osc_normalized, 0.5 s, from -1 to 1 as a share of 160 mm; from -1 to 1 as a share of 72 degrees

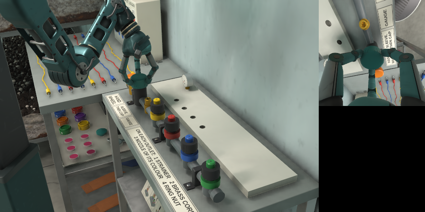R 454 -129 968, 0 0 -100, 9 100 0, 50, tips 0 -33 152, 29 17 152, -29 17 152. Base. Camera -560 -566 1468, 82 30 -48, 32 -95 -5

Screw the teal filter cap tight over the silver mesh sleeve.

[0.001, 0.000, -0.003, -0.001, -0.001, 0.053, 0.23, 0.000, -0.113, 0.033, 0.127, 0.073, 0.046, -0.126, 0.073, 0.045, 0.000, 0.000, 0.000]
